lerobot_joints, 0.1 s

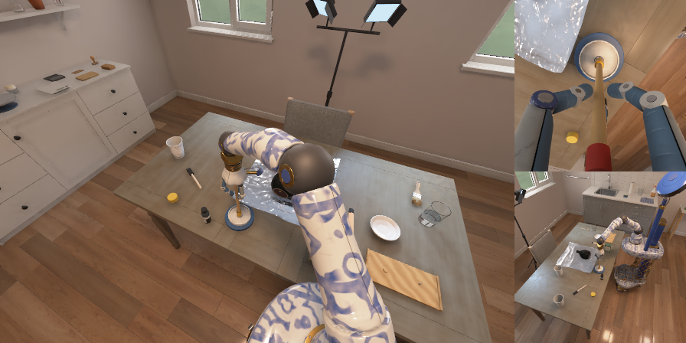R joints -35 48 16 75 -13 60 -117, 461 394 193, -1 0 -100, -98 19 0, 22, tips 0 -19 146, 17 9 147, -16 9 146. Torso joints 578. Base. Head 17 47. Camera 16 175 842, 65 20 -73, 29 -96 0
{"j1.pos": -35.0, "j2.pos": 47.5, "j3.pos": 15.8, "j4.pos": 75.1, "j5.pos": -13.4, "j6.pos": 59.5, "j7.pos": -116.5, "grip.pos": 15, "thumb_x.pos": 0.0, "thumb_y.pos": -19.1, "thumb_z.pos": 146.4, "index_x.pos": 16.6, "index_y.pos": 9.3, "index_z.pos": 146.8, "middle_x.pos": -16.2, "middle_y.pos": 9.2, "middle_z.pos": 146.2, "t1.pos": 578.4, "forward.pos": 0.0, "left.pos": 0.0, "turn_left.pos": 0.0, "pan.pos": 17.0, "tilt.pos": 47.0}

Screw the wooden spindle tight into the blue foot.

{"j1.pos": -30.8, "j2.pos": 48.6, "j3.pos": 22.8, "j4.pos": 75.2, "j5.pos": -19.2, "j6.pos": 60.2, "j7.pos": -141.6, "grip.pos": 14, "thumb_x.pos": 0.0, "thumb_y.pos": -18.1, "thumb_z.pos": 146.4, "index_x.pos": 14.6, "index_y.pos": 8.3, "index_z.pos": 146.8, "middle_x.pos": -15.3, "middle_y.pos": 9.2, "middle_z.pos": 146.2, "t1.pos": 578.5, "forward.pos": -0.1, "left.pos": -0.1, "turn_left.pos": 0.0, "pan.pos": 17.0, "tilt.pos": 47.0}
